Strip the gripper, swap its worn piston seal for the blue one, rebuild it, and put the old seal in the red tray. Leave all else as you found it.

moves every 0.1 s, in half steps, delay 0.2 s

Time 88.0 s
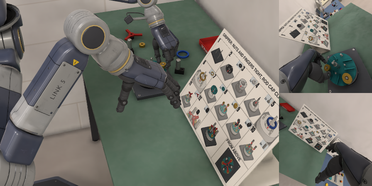C540 R503635406500600500596500528096t515488623i521606624m504606625r487607622l472604602e436635358 L519696531500600500442500582017t514475624i515429625m507457571r490460561l478460555e433641579

L499492477492504496500t502512500i500498500r500500502l500500502
L493496469496510498500r500500502
L496496467499512498500t500496500r500500502e517494489
L503498469500512500500t500492500
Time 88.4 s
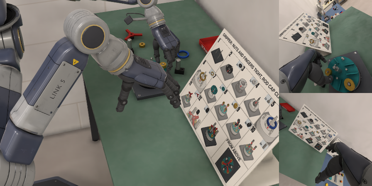C540 R503634406500600500596500528096t515488623i521606624m504606625r487607622l472604602e436635358 L520694527503600495444505583036t516491624i515424625m506457574r490460564l479461559e433642578

L513498469500510500500t499491500
L524500470500510500500t498491500
L540502495500512500500t497491500
L542500523500512500500t499497500
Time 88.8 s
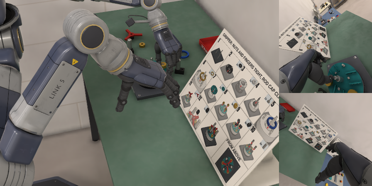C540 R503634406500600500596500528096t515488623i521606624m504606625r487607622l472604602e436635358 L522694519502600495451505587032t518487624i515424625m506457574r490460566l479461560e438641574

L510500541499512498500
L476502546499512498500t500501500
L457502533500510497500t500501500e473506530
L452500508500512500500t501502500
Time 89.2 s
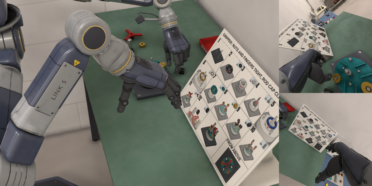C540 R504635406500600500596500528096t515488623i521606624m504606625r487607622l472604602e436635358 L527695524502600495460506591026t515481624i515424625m506457574r490460566l479461560e444639569

L458498490501512502500t505503501
L469498479500510503500t508501501
L481500471498510501500t508498501
L493502467498508501500t507495500
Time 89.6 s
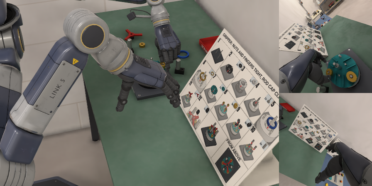C540 R503634406500600500596500528096t515488623i521606624m504606625r487607622l472604602e436635358 L519694526503600495468505594031t510486624i515424625m506457574r490460566l479461560e439640574

L507502461
L522502461t501492500
L541500484t499495500
L548498515t497499500
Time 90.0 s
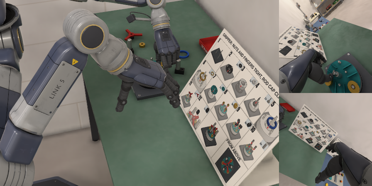C540 R503634406500600500596500528096t515488623i521606624m504606625r487607622l472604602e436635358 L519694520501600495472506596030t519485625i515424625m506457574r490460566l479461560e441641572

L520500540t497501500
L485502551t497502500e485498523
L464502538
L456502516
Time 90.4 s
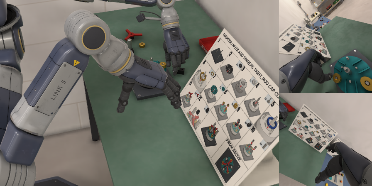C540 R504635406500600500596500528096t515488623i521606624m504606625r487607622l472604602e436635358 L527695522501600494472506596026t517481625i515424625m506457574r490460566l479461560e447638566

L458500496t505506500
L466498481t510503501
L481498471t511499500
L493498467t508495500
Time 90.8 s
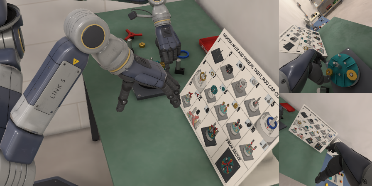C540 R503634407500600500596500528096t515488623i521606624m504606625r487607622l472604602e436635358 L519694526502600495472506596032t509488624i515424625m506457574r490460566l479461560e440640573

L508500460t504493500
L522500464t501493500
L540498488t498496500
L547500516t496499500e540474464
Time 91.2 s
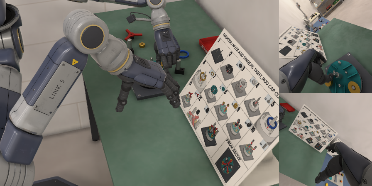C540 R503635406500600500596500528096t515488623i521606624m504606625r487607622l472604602e436635358 L520694519501600494472506596029t519484624i515424625m506457574r490460566l479461560e441641572

L520502540t496501500
L485502551
L464502538
L456502516
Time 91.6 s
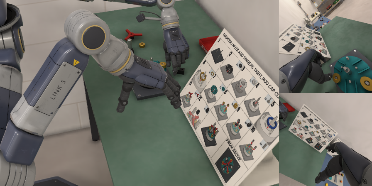C540 R504635406500600500596500528096t515488623i521606624m504606625r487607622l472604602e436634358 L526695523501600494472506596026t515481624i515424625m506457574r490460566l479461560e447637566

L459498497t505505501
L466496481t510503501
L480496470t510498501
L493500467t508495500
